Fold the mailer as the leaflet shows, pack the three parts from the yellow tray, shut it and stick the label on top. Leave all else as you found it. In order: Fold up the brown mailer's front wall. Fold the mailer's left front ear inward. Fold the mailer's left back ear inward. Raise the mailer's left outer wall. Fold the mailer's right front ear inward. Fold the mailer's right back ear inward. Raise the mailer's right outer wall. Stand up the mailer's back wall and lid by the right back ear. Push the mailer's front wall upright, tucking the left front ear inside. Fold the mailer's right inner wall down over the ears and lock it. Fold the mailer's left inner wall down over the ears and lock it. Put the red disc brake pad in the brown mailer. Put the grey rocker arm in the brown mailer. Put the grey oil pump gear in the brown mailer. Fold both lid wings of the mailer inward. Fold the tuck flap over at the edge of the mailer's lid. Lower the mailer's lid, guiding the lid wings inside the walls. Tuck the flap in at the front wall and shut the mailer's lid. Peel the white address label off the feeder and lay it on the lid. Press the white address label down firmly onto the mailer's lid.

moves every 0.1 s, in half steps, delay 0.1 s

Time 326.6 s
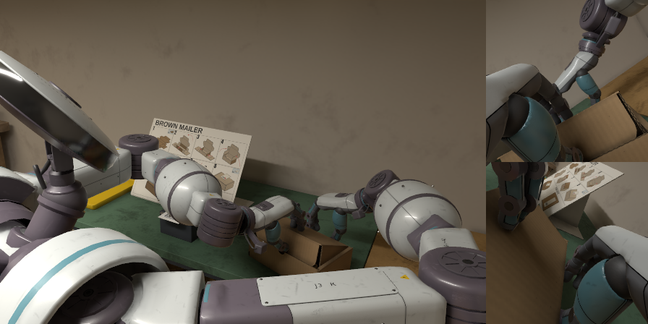C519 R562638497485597519441476577043t521526653i530590655m506590655e576582358 L536625472542582539441557443043t521474653i530411655m505410655e429594528

Rt501500500 L497522497478500523500t500494499i500505499m500503499e497512503
L497522500478500520500t500495500i500503500e496512501
Rt501499501 L500524500482500519500t500502501i500499501m500502500
L501522502486500514500t500504501i500497501m500502500
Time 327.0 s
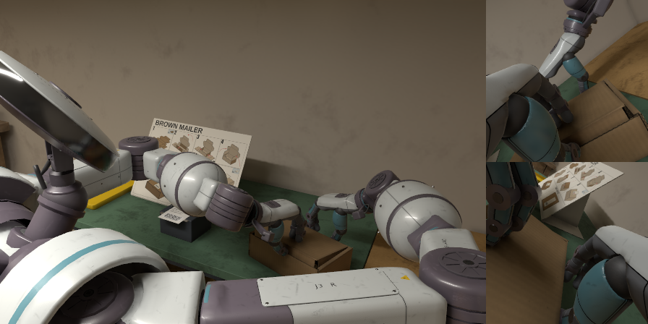C519 R562638497485597519441476577043t522527652i530590655m506590655e576582358 L535630470527593526433538436034t522467652i530415654m506411655e429595528

L501522502492500509500t500506501
L500516500t500503500
L500510500t500501500m500502499
hold
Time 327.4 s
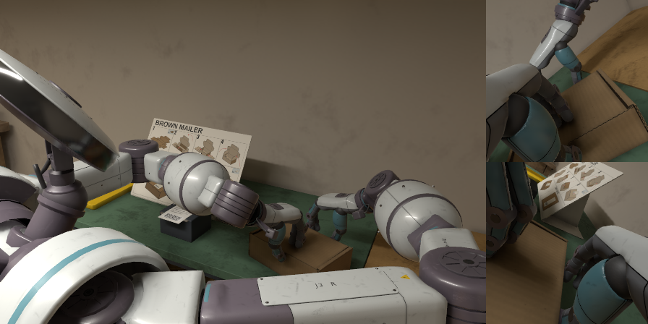C519 R562638497485597519441476577043t522526653i530590655m506590655e576582358 L535633470522595522431531434041t521473653i530412655m506411655e429597528

Lt500499500
Lm500503500
R502498499 L498502501
R506478501 L497488503
R511458504 L495474507
